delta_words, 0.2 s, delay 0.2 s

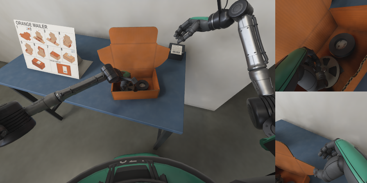R 200 275 524, -64 77 -3, -5 0 100, 35, tips 15 22 124, 21 71 125, 4 72 126, -13 73 122, -27 75 110. L -65 518 420, 0 100 0, -33 0 -95, 6, tips 18 -32 104, 19 -62 105, 6 -43 72, -10 -40 64, -21 -39 58. Base. Head -5 50. Camera 550, 0 81 59, 100 -1 0

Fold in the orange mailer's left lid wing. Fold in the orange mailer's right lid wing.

R near 1 close 1t500500500i500500501m500500500r500500500l500500500 L up 86 near 10 tipaway 0 open 10t499507503i498494503m500500503r500500503l500500501 B500500500 E501500
